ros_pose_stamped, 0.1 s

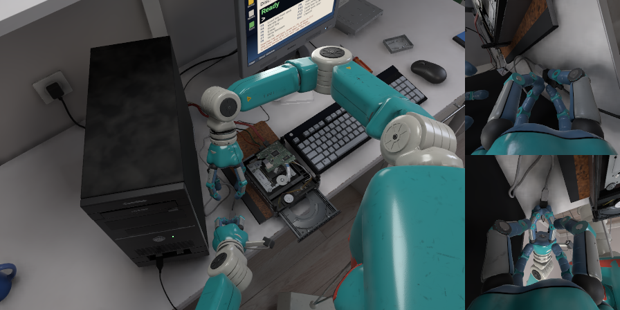R 400 -262 126, -10 55 -83, -82 43 38, 50, tips 0 -31 123, 32 0 123, 0 32 123, -32 0 123. L 392 -214 33, 16 -73 -66, -78 31 -54, 11, tips 0 21 122, 6 0 116, 0 -4 116, -17 0 122. Camera 269 138 937, 14 -52 -84, -99 -16 -7
right_pose: {position: {x: 0.4001, y: -0.2622, z: 0.1261}, orientation: {x: -0.458, y: 0.841, z: 0.274, w: 0.092}}
right_gripper: {position: 0.0497}
right_thumb: {thumb_x: 0.0000, thumb_y: -0.0315, thumb_z: 0.1231}
right_index: {index_x: 0.0317, index_y: 0.0000, index_z: 0.1230}
right_middle: {middle_x: 0.0000, middle_y: 0.0316, middle_z: 0.1230}
right_ring: {ring_x: -0.0319, ring_y: 0.0000, ring_z: 0.1233}
left_pose: {position: {x: 0.3921, y: -0.2143, z: 0.0333}, orientation: {x: 0.434, y: -0.801, z: 0.397, w: 0.113}}
left_gripper: {position: 0.0111}
left_thumb: {thumb_x: 0.0000, thumb_y: 0.0208, thumb_z: 0.1221}
left_index: {index_x: 0.0059, index_y: 0.0000, index_z: 0.1161}
left_middle: {middle_x: 0.0000, middle_y: -0.0037, middle_z: 0.1155}
left_ring: {ring_x: -0.0166, ring_y: 0.0000, ring_z: 0.1219}

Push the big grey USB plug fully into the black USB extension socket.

right_pose: {position: {x: 0.4000, y: -0.2619, z: 0.1258}, orientation: {x: -0.458, y: 0.840, z: 0.274, w: 0.092}}
right_gripper: {position: 0.0500}
right_thumb: {thumb_x: 0.0000, thumb_y: -0.0317, thumb_z: 0.1229}
right_index: {index_x: 0.0312, index_y: 0.0000, index_z: 0.1230}
right_middle: {middle_x: 0.0000, middle_y: 0.0312, middle_z: 0.1229}
right_ring: {ring_x: -0.0316, ring_y: 0.0000, ring_z: 0.1232}
left_pose: {position: {x: 0.3903, y: -0.2196, z: 0.0314}, orientation: {x: 0.447, y: -0.792, z: 0.400, w: 0.111}}
left_gripper: {position: 0.0000}
left_thumb: {thumb_x: -0.0010, thumb_y: -0.0051, thumb_z: 0.1061}
left_index: {index_x: -0.0160, index_y: 0.0000, index_z: 0.0981}
left_middle: {middle_x: 0.0000, middle_y: 0.0158, middle_z: 0.0986}
left_ring: {ring_x: 0.0167, ring_y: -0.0070, ring_z: 0.0951}
